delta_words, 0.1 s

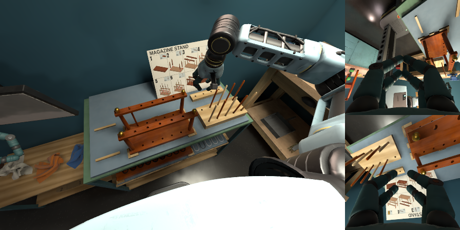R 131 374 396, 1 97 25, -100 1 0, 19, tips 19 -18 132, 19 18 131, -19 16 131, -19 -17 131. L -449 368 104, 60 79 -14, 23 0 97, 0, tips 19 8 130, 19 -5 130, -19 -7 130, -19 6 131. Base. Head -16 57. Camera 1471, 0 84 55, 100 0 0

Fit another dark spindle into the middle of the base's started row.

R right 69 down 1 away 6 tipnear 1 cw 7 tipright 1 open 1i500500500m500500500r500500500 L right 0 tipaway 0t500498499i500504499m500503498r500497498 B500500500
